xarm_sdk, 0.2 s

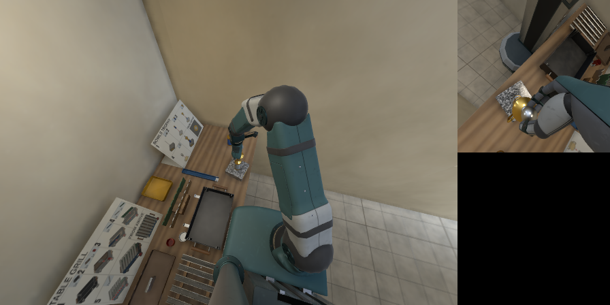R 476 252 280, 60 0 -80, -80 0 -60, 28, tips 16 25 125, 21 68 125, 4 67 125. Camera 6 190 1026, 51 13 -85, 26 -97 0
arm.set_servo_cartesian([476.4, 252.0, 279.5, -142.9, 0.1, -90.0])
arm.set_gripper_position(244)
arm.move_thumb(15.8, 24.9, 124.7)
arm.move_index(21.2, 67.7, 125.4)
arm.move_middle(3.8, 67.3, 125.2)

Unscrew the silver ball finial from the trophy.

arm.set_servo_cartesian([475.6, 252.4, 279.4, -142.9, 0.1, -100.9])
arm.set_gripper_position(336)
arm.move_thumb(14.8, 18.9, 124.7)
arm.move_index(21.2, 74.7, 125.4)
arm.move_middle(3.8, 73.3, 125.2)
